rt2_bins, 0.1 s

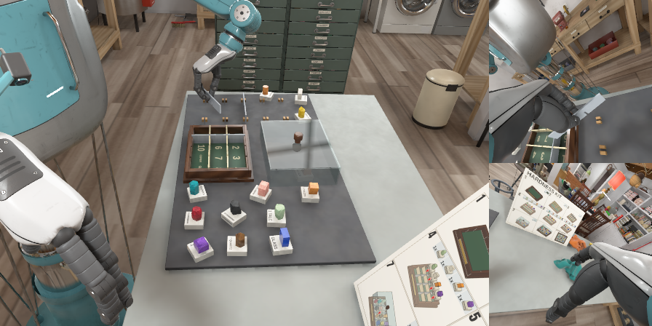R 484 -190 294, 0 0 -100, 100 0 0, 96, tips 15 -12 123, 21 106 124, 4 106 125. L 170 451 105, -1 -1 -100, 44 90 -1, 0, tips 15 -39 124, 21 -53 125, 5 -54 125. Base. Camera 721 -289 584, -40 68 -62, 85 52 2

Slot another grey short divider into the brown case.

0 128 128 128 128 128 128 0 128 128 128 128 128 128 128 128 128 144 112 127 130 127 166 255 128 128 128 128 128 128 128 128 128 128 128 128
